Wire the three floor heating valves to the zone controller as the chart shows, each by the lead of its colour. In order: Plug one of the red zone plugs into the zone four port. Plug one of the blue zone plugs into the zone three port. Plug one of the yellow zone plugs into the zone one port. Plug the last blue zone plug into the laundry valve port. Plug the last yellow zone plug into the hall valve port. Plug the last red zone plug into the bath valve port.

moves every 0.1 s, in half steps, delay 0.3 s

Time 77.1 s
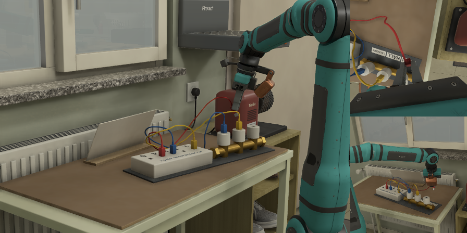C512 R556589721471595513540499592014

R555512437525542526500
R543534452517528517500
R524540473508516509500
R512532487
R505518494
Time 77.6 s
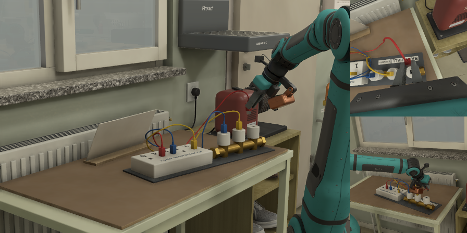C512 R567587709457579545572500570014

hold
hold
hold
hold
hold
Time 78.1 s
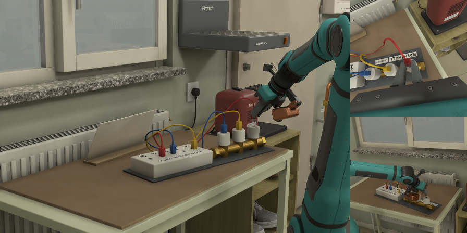C512 R569592706457576549575500566014

hold
R501498501
hold
R501500501
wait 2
R503504500501500501500
R503510500503500503500
R503514500
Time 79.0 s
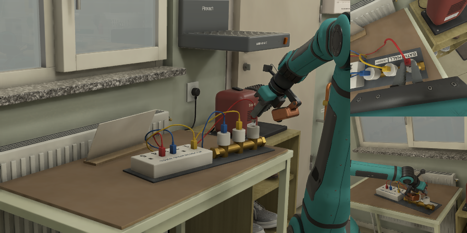C512 R569593706457576549575500566014

R501516499503500503500
R501514499
R501514499
R500514500
R500514500
